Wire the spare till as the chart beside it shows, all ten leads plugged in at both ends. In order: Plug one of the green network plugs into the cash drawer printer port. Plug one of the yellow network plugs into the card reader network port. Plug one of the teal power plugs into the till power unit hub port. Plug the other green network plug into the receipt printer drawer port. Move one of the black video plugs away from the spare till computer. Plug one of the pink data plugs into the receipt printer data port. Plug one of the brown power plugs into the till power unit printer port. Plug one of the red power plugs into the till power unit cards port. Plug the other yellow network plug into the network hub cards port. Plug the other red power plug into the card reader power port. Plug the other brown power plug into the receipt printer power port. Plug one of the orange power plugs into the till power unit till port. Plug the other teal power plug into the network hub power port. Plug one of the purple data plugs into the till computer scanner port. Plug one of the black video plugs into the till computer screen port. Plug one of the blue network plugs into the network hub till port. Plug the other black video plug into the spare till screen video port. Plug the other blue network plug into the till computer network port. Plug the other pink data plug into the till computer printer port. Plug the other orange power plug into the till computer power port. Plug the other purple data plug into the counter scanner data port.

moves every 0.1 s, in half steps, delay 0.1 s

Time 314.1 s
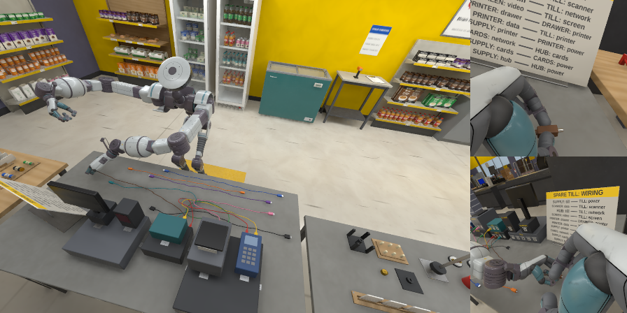C542 R245677517576565503504500400010t524536633i526580635m509554592e240670642 L276741460428569504507501600000t524457633i527430636m509446583e428682472

L536422426500470500500m500499497e515452496
L548428425500470500500e522458495
L563436430501470498500e534460494
L582448441500472500500m500499499e548466491
L597462452500474500500e561472491
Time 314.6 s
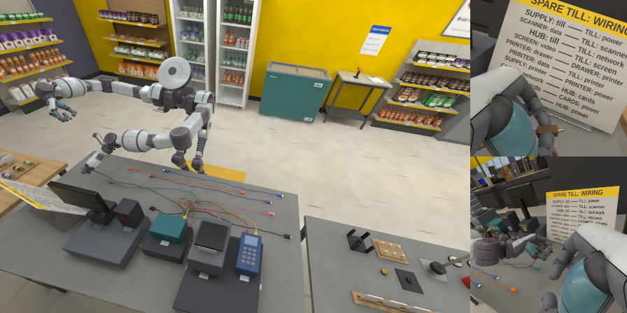C542 R245677517576565503504500400010t524536633i526580635m509554592e240671642 L287722442429569488483500599000t524457633i527430636m509445580e434671470

L609478464500476500500e575482490
L614488473501480498500e583486492
L617496479501482498500e588488494
L617496481501482498500e591488498
L618496482499482497500e588494501
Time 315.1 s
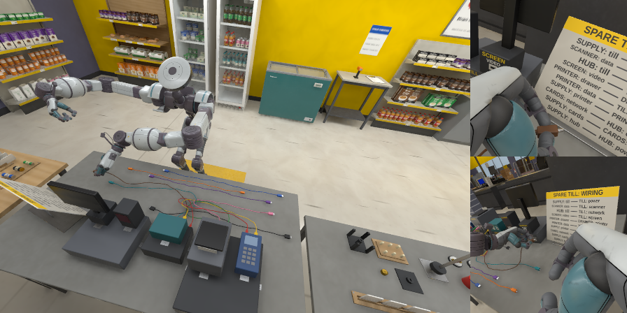C542 R245677517576565503504500400010t524536633i526580635m509554592e240670642 L314716433432569474464500593000t524457633i527430636m509444579e453666468

L618496482501482498500e591494504
L617498481500482500500e589492508
L616494478500482500500e587492511
L617498481501482498500e588496514
L618498482501482498500e586496518
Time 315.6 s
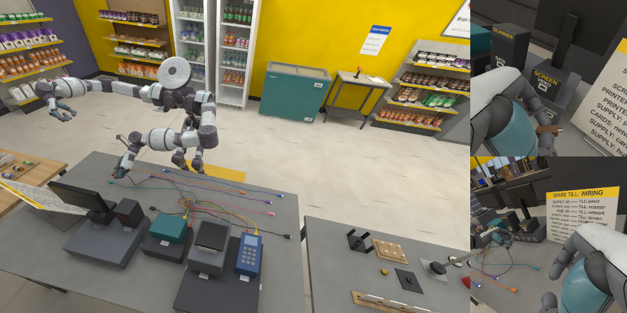C542 R245677517576565503504500400010t524536633i526580635m509554592e240670642 L344714427437568463450500586000t524457633i527430636m509444579e476664469

L618496484501480498500e587496520
L617496485501480498500e584498523
L618498488501480498500e582494527
L618498488501478498500e577494529
L619498491503478497500e578498531
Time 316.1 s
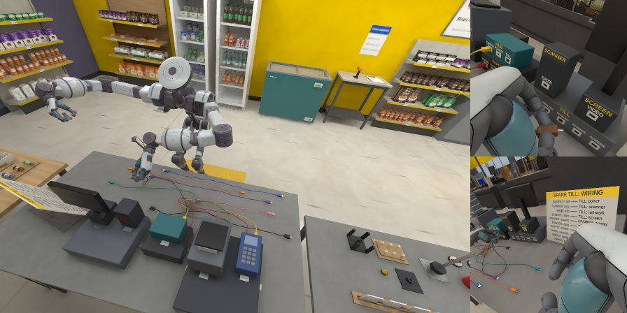C542 R245677517576565503504500400010t524536633i526580635m509554592e240670642 L374713422444569454436500577000t524457633i527430636m509444579e498663475

L618500493503478497500e579502534
L619502495503478497500e575502537
L617498494503476497500e573498538
Re500500500 L618498497503476497500e568498540
L616502501503476497500e569502543
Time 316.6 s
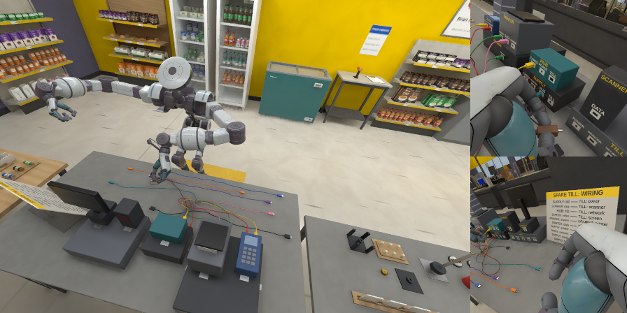C542 R245677517576565503504500400010t524536633i526580635m509554592e240671642 L404712420455571445422499563000t524457633i527430636m509444579e518663484

L616500501503476497500e561498544
L618504502506474496500e563506544
L618502502504474495500e562508546
L616500501503474497500e555502547
L616500501503474497500e554502549
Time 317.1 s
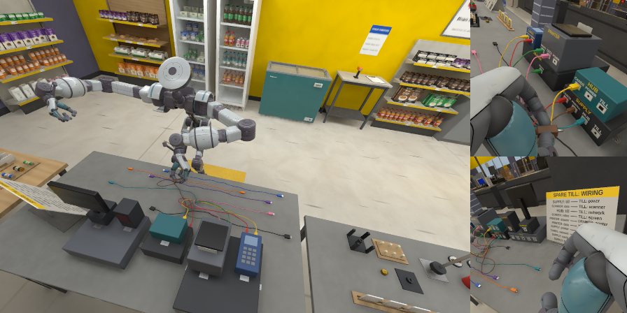C542 R245677517576565503504500400010t524536633i526580635m509554592e240671642 L434713420468573440411499545000t524457633i527430636m509444579e535664495

Re500498500 L616498496503474497500e552502550
L615508489506476496500e547510546
L608506471503476497500e536510536
Re500500500 L598506450502478496500e526506525
L587514436501482498500e510510511
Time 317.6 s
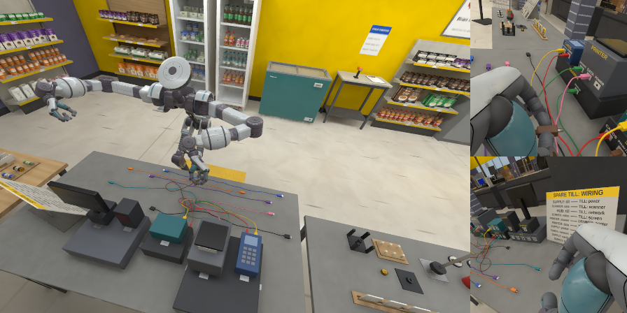C542 R245677517576565503504500400010t524536633i526580635m509554592e240671642 L464713417482575437403499526000t524457633i527430636m509444579e548665507

L574512422501484498500e497500497
L564520413501486498500
L551518409500490496500
L538518412499492493500
L527516418499492488500e461498460
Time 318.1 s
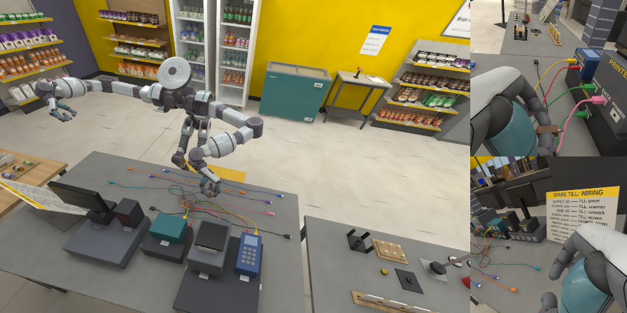C542 R245677517576565503504500400010t524536633i526580635m509554592e240671642 L484718395493577436401501512000t524457633i527430636m509444579e546667505

L515516423499494482500
L506516430499496478500
L498518437499498478500
L494516440498498479500e448504456
L495514445500498480500e445496457
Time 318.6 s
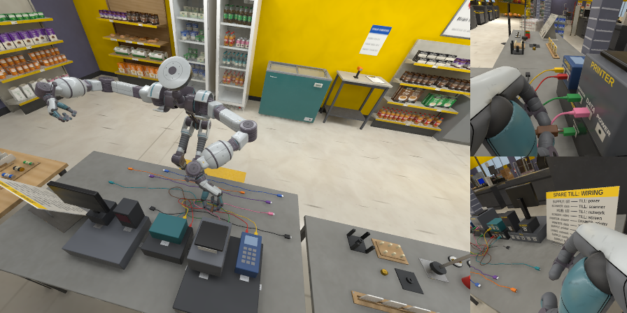C542 R245677517576565503504500400010t524536633i526580635m509554592e240670642 L488722377508577437402516508000t524457633i527430636m509444579e533668493

L491510452500500485500
L490508460
L492506474
L497502488498500499500
hold
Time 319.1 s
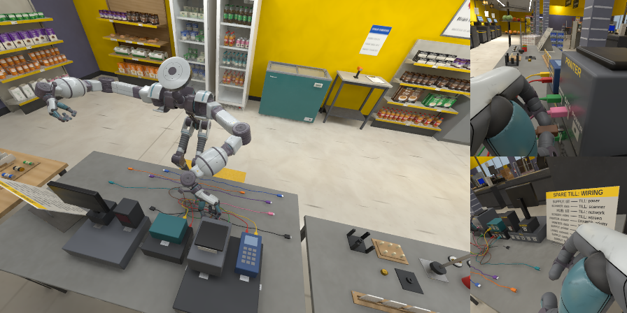C542 R245677517576565503504500400010t524536633i526580635m509554592e240671642 L487724368514577438403524507000t524457633i527430636m509444579e526668488

hold
hold
hold
L497502492502500501500
L494504484504498500500
L493504481
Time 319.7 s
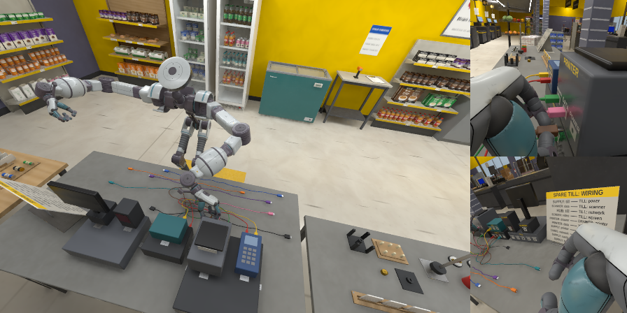C542 R245677517576565503504500400010t524536633i526580635m509554592e240671642 L487724367514576437403524507000t524457633i527430636m509444579e525668487

L495502482
L498500486
L497498488
hold
hold
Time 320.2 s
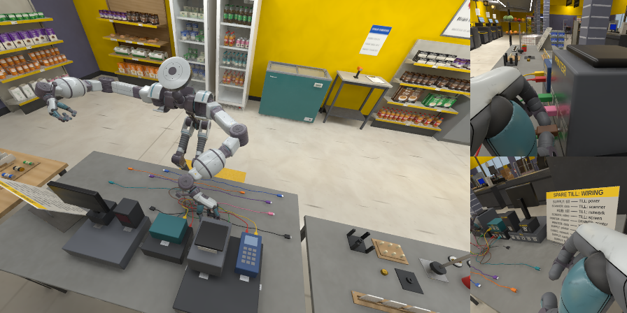C542 R245677517576565503504500400010t524536633i526580635m509554592e240671642 L486725363515578439403524507000t523457633i527429636m509444579e521669485

hold
L497500492
L496500489
L495502487
L495502487
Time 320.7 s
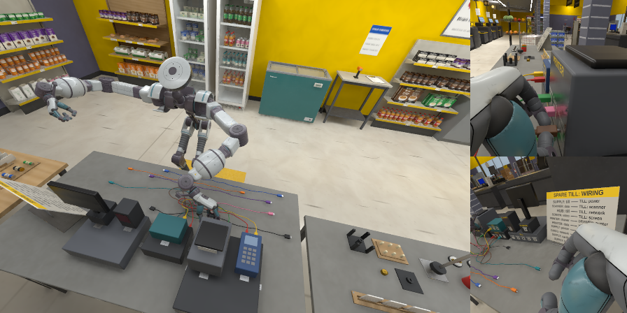C542 R245677517576565503504500400010t524536633i526580635m509554592e240671642 L486724362515577439403524507000t522457633i527429636m509444579e520669485

L494502484
L494502484e484494491
L492504483
L492504483
L494504484
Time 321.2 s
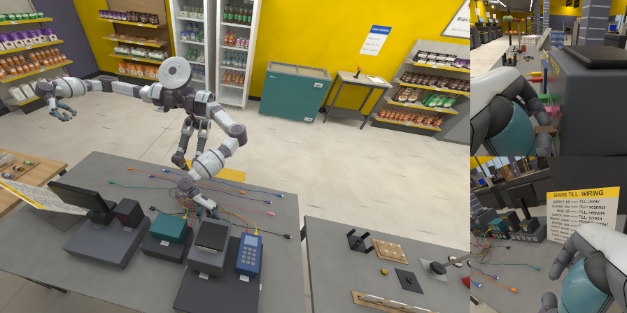C542 R245677517576565503504500400010t524536633i526580635m509554592e240670642 L485724361515577438403524506000t520456632i527429636m509444579e519669484

L494504489
L495504491
L498504495
L499502497
L500502500
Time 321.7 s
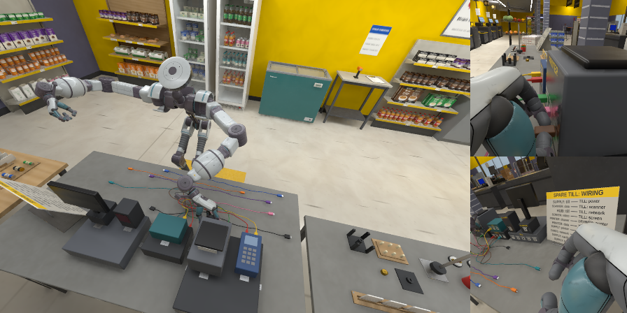C542 R245677517576565503504500400010t524536633i526580635m509554592e240670642 L485724361515577438403524506000t520456632i527429636m509444579e519669484

hold
L498502499
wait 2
L497502501t504488495i503513493
L496502500t499500500i500501500
Lt499501500i499500500
L496502498i499499500
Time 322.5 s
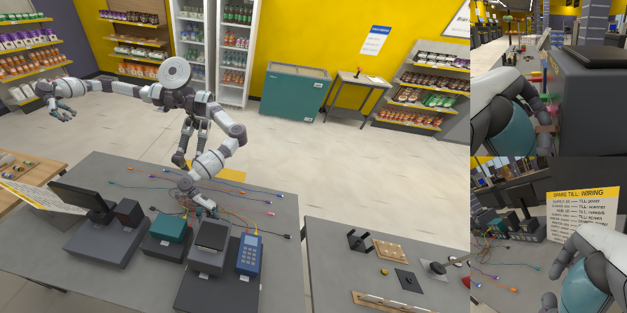C542 R245677517576565503504500400010t524536633i526580635m509554592e240670642 L485724361515577438403524507000t521457633i527428637m509444579e519669484

Lt500501500
L498500499t500502500i500499500
L499488502t500505500i499496499m500500501
L499474506t502505500i499494498m500501506
L498458523t503503500m500502509
L500452544t503500500i500498499m500502509e528472520
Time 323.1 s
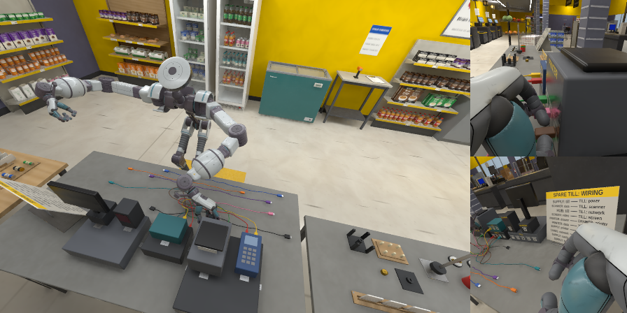C542 R245677517576565503504500400010t524536633i526580635m509554592e240670642 L484722361515577438403524507007t520461633i526423636m509445581e520668484

L511452571i500501500m500500507e553472538
Re500502500 L521460593502502501500m500499505e569478551
L507468604501508503500e573488556
L479476603503514503500e563490551
L443488590502522505500t501500501m500500501e544494538
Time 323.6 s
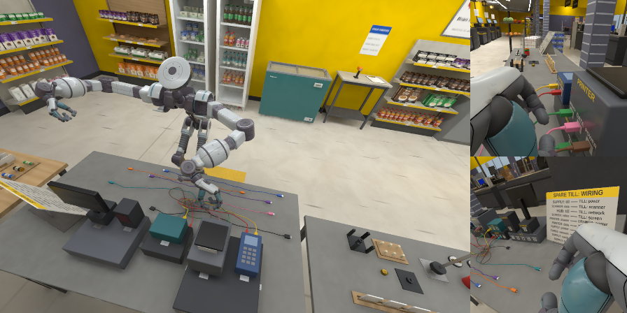C542 R245677517576565503504500400010t524536633i526580635m509554592e240671642 L486712380513577438403524509007t523461633i526422635m509446592e533662494

L419496575504528506500e529496524
L406502567504532506500e517498516
L405502564504532506500e511500509
L405502564503534508500e507500508
L405502564503534508500e506498507
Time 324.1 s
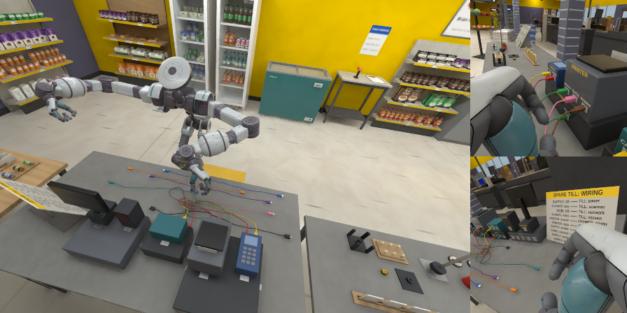C542 R245677517576565503504500400010t524536633i526580635m509554592e240671642 L467710399495578438407520532007t524461633i526422635m509446593e540662500

L404502566503534508500e503498503
L402504565504534506500e499500497
L403502563504534506500e495500496
L403502563503534508500e492496494
L403504563503534508500e489496491
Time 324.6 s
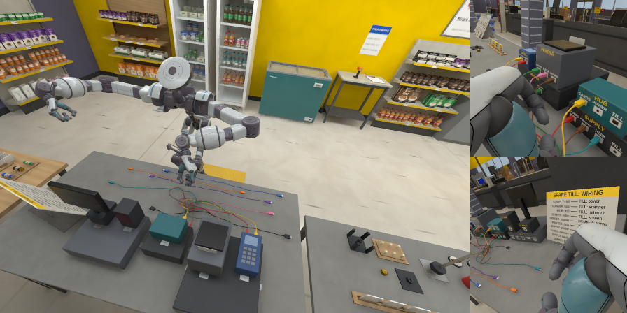C542 R245677517576565503504500400010t524536633i526580635m509554592e240671642 L442710416474579444419515557007t524461633i526422635m509446593e540661500

L403502563503534508500e488500488
L404502561503534508500e484500486
L404502561503534508500e482500483
L403502563503534508500e476498480
L403502563503534508500e472500479
